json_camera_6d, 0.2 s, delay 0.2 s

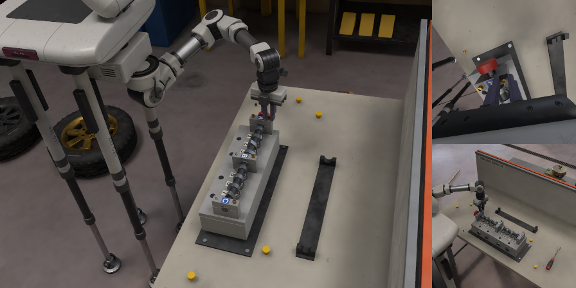R 183 -97 1530, 10 73 67, 87 27 -42, 18. Base. Camera 1997, -11 -73 -68
{"arm": {"position": [0.183, -0.097, 1.530], "rotation": [0.484, -0.628, 0.609, 0.870, 0.266, -0.416], "gripper": 0.018}, "base": [0.000, 0.000, 0.000]}

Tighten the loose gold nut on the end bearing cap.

{"arm": {"position": [0.183, -0.097, 1.530], "rotation": [0.514, -0.618, 0.594, 0.852, 0.289, -0.437], "gripper": 0.000}, "base": [0.000, 0.000, 0.000]}
